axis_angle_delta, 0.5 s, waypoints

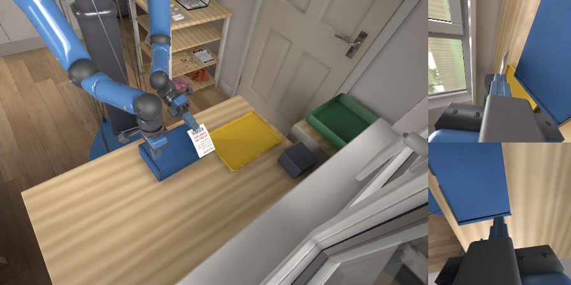R 586 -14 135, 7 1 -100, 99 14 8, 0. L 538 161 152, 88 26 -40, -40 -5 -91, 0. Base. Camera 1031 -151 834, -46 40 -79, 50 85 14

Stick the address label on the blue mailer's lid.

right position: 0.0 0.0 0.0
left position: -3.7 -8.6 -0.1; rotation: 0.06 0.29 0.95 1.1; gripper: 0.0
base: 0.0 0.0 0.0
